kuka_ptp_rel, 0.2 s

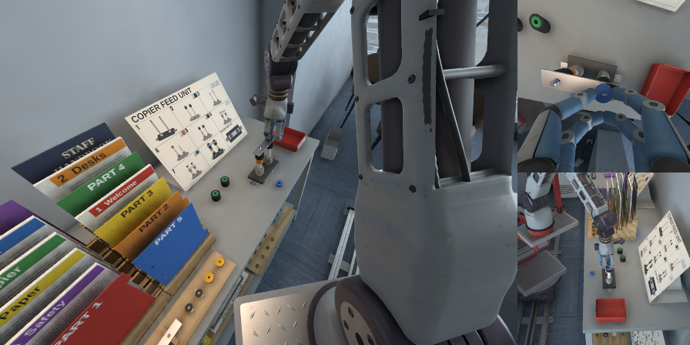R joints -3 31 101 0 47 29, 859 30 152, 1 0 -100, 90 -44 1, 19, tips 18 -17 146, 18 18 146, -18 4 141, -18 -5 142. Torso joints 363. Head -9 47. Camera 307 177 574, 67 -11 -73, -16 -99 0

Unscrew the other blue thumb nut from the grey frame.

PTP_REL {A1 0.15, A2 0.90, A3 -1.69, A4 -0.08, A5 1.13, A6 -25.33}
GRIP(4.3)
